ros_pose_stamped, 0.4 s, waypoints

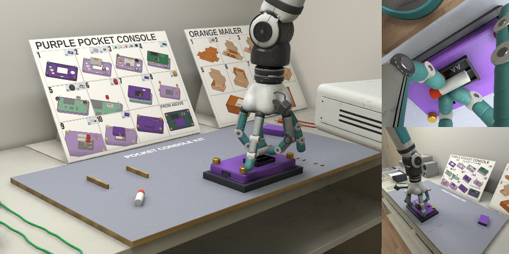R 373 162 65, 1 0 -100, 94 34 0, 11, tips 0 -15 132, 95 -31 143, 8 11 133, -7 11 132, -88 -29 145. Base. Camera -617 859 424, 86 -45 -25, -46 -89 2
pose: {position: {x: 0.3727, y: 0.1624, z: 0.0654}, orientation: {x: 0.576, y: 0.817, z: 0.000, w: 0.003}}
gripper: {position: 0.0112}
thumb: {thumb_x: 0.0000, thumb_y: -0.0146, thumb_z: 0.1324}
index: {index_x: 0.0949, index_y: -0.0311, index_z: 0.1432}
middle: {middle_x: 0.0076, middle_y: 0.0111, middle_z: 0.1326}
ring: {ring_x: -0.0072, ring_y: 0.0106, ring_z: 0.1320}
little: {little_x: -0.0885, little_y: -0.0292, little_z: 0.1449}
base: {forward: 0.0000, left: 0.0000, turn_left: 0.000}

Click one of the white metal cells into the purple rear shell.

pose: {position: {x: 0.3695, y: 0.1639, z: 0.0613}, orientation: {x: 0.583, y: 0.812, z: -0.001, w: -0.001}}
gripper: {position: 0.0000}
thumb: {thumb_x: 0.0000, thumb_y: -0.0100, thumb_z: 0.1291}
index: {index_x: 0.0995, index_y: -0.0327, index_z: 0.1396}
middle: {middle_x: 0.0057, middle_y: 0.0082, middle_z: 0.1304}
ring: {ring_x: -0.0066, ring_y: 0.0088, ring_z: 0.1305}
little: {little_x: -0.0886, little_y: -0.0293, little_z: 0.1448}
base: {forward: 0.0002, left: -0.0001, turn_left: 0.000}
